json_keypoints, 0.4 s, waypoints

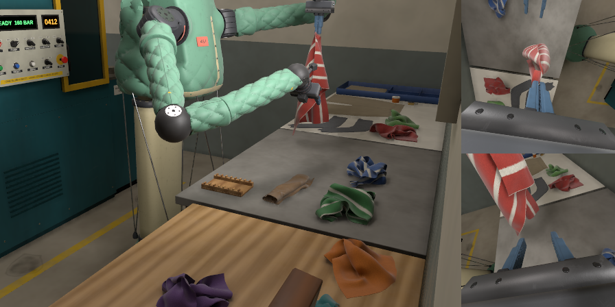R 634 23 1037, 0 82 -58, 100 0 0, 51. L 573 212 1295, 0 0 -100, -100 0 0, 2. Base. Camera 1228 -1631 1393, -48 82 -32, 86 51 2
{"right": {"points": [634.8, -74.6, 1106.0, 599.0, 23.3, 1036.8, 669.8, 23.5, 1036.7]}, "left": {"points": [572.8, 212.5, 1415.3, 562.6, 212.1, 1295.3, 584.2, 212.1, 1295.4]}, "base": [0.0, 0.0, 0.000]}

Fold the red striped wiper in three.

{"right": {"points": [616.9, -73.6, 1104.2, 592.2, 30.5, 1040.3, 659.7, 24.9, 1041.0]}, "left": {"points": [573.0, 212.2, 1415.9, 563.2, 211.8, 1295.9, 583.9, 211.8, 1296.0]}, "base": [0.3, 0.3, 0.000]}
